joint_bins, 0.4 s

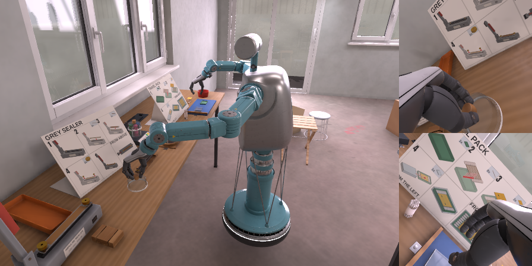R joints 93 75 -75 121 -114 69 -135, 511 -322 163, 0 0 -100, 100 8 0, 40, tips 15 19 124, 21 74 125, 5 74 125. L joints 73 84 -61 60 95 -53 -13, 490 696 121, 1 0 -100, -97 -26 -1, 14, tips 16 -32 124, 21 -61 125, 4 -61 125. Torso joints 234. Base. Camera 8 1497 741, 23 -87 -43, -97 -26 -1

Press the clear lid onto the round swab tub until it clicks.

128 128 128 128 128 128 128 106 128 128 128 128 128 128 128 128 128 129 146 133 205 92 117 202 0 128 125 127 128 130 127 128 128 128 128 128 128 128
